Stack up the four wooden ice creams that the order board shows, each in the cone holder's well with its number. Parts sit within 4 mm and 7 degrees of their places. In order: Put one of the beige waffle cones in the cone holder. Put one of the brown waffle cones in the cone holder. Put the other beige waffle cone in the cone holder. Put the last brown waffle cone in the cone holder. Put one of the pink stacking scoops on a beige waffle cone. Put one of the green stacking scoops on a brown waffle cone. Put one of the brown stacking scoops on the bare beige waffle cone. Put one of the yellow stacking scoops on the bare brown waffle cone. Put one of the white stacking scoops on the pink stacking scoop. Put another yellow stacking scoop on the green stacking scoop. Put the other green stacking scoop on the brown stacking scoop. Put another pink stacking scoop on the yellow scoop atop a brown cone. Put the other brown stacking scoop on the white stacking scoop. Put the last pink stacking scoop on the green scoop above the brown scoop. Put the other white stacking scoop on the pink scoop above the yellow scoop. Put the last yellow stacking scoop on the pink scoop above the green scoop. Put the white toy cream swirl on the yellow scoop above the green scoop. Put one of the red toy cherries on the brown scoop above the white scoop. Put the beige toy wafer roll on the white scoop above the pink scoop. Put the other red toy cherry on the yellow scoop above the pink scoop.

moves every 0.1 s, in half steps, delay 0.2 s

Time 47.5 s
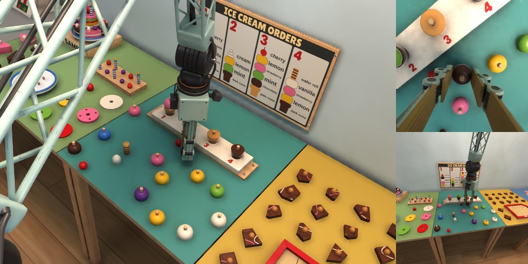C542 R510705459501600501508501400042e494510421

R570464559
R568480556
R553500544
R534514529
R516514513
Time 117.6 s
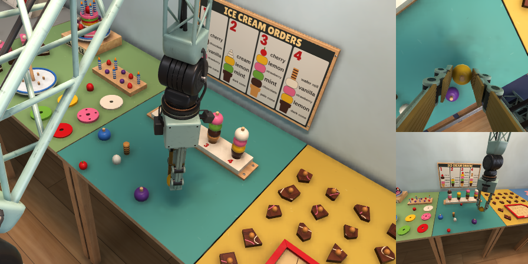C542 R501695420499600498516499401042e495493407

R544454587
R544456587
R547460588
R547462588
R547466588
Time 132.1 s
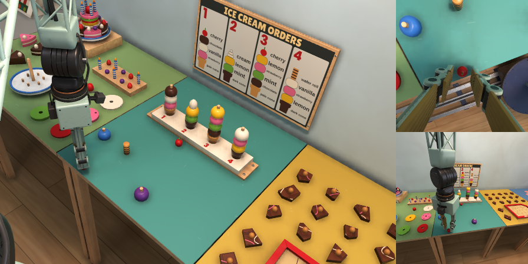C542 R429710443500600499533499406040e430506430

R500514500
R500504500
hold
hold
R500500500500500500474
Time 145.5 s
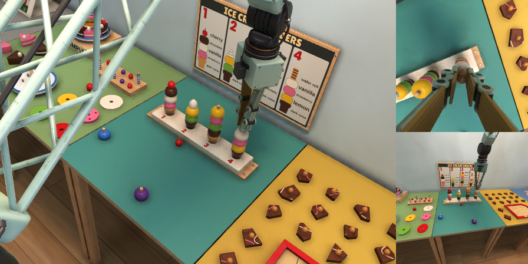C542 R550677459500600500533500406018e511497401

hold
hold
hold
hold
R500486500500496500500
R500462500500490500500
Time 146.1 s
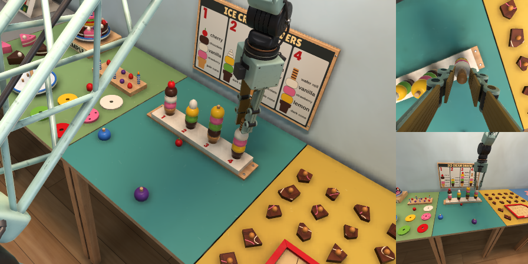C542 R550678459500600500533500406032e511498402

R496434501500486500508
R485414504500486500500
R462420513498484501500
R431450522498484501500
R413496529498484501500
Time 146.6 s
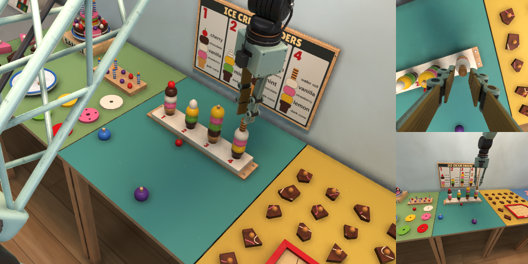C542 R549665460500600501541500409036e507489397

R409532530498484501500
R414556528498484501500
R420568525498484501500
R426570523501484502500
R429576521501484502500
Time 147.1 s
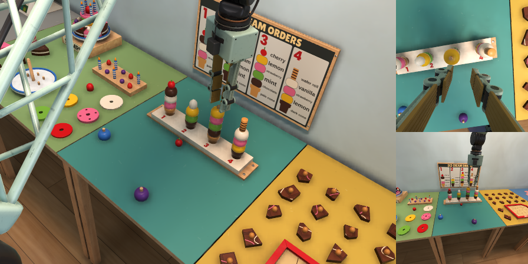C542 R528665467501600499554499416040e494487402

R435582519501486502500
R440586518501486502500
R447586517503484503500
R456586515503484503500
R469578509503484500500
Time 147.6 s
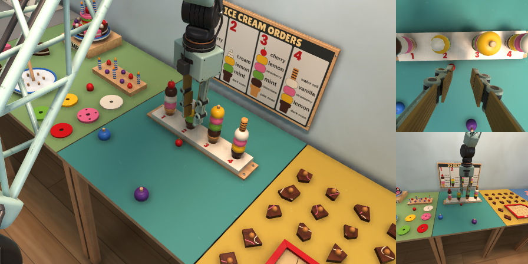C542 R510686472501600499566498425040e487500417

R483562504503484500500
R493536501503488500500
R498514501
hold
R500500500501500502500
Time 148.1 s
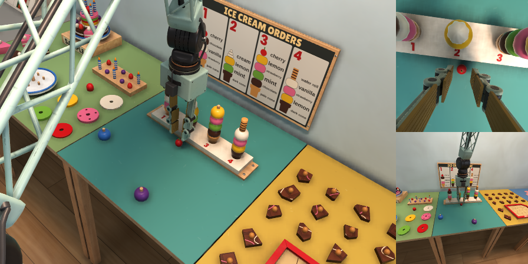C542 R503704475500600499576499435040e485513426

hold
hold
hold
R500520500
R502540499
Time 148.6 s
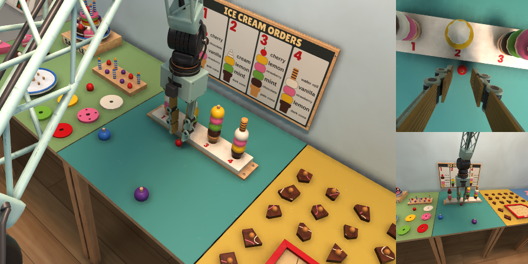C542 R502704475500600500576500435040e485513426

R502548499
R500534500
R499520498
R500512500
R500504500
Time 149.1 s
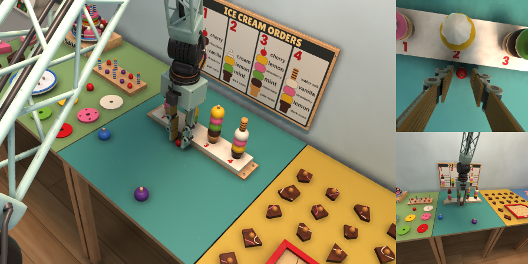C542 R502712474500600499576500435040e487520429

hold
hold
R500500500500500500474
hold
hold
hold
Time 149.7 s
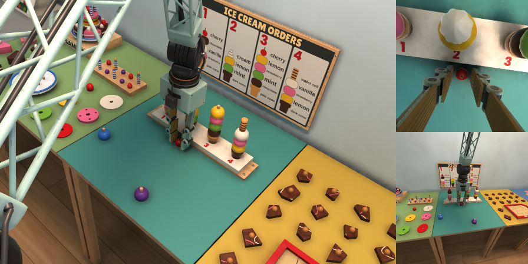C542 R502714474500600500576500435040e487521430

hold
hold
hold
hold
R500476500
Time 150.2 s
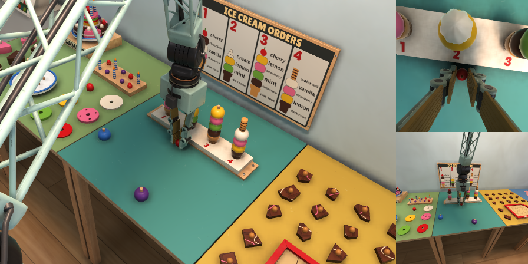C542 R502714474500600500576500435024e487521430

R500448500
R501418502
R504406499
R512398498
R521396501
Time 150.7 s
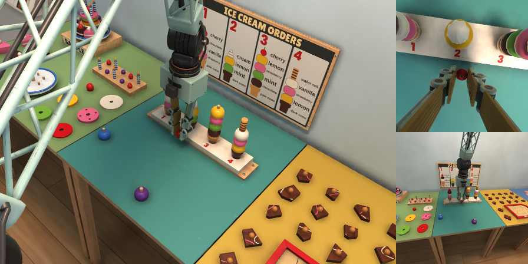C542 R503702475500600501576500435024e485513426

R534402504
R544408503
R559416504
R569428503
R582446503
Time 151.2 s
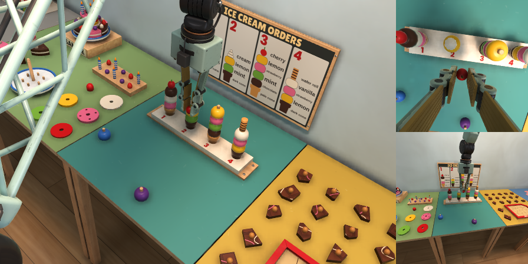C542 R511676475500600501576501435024e485495413

R583466505
R568492505
R545510502
R521514501
hold
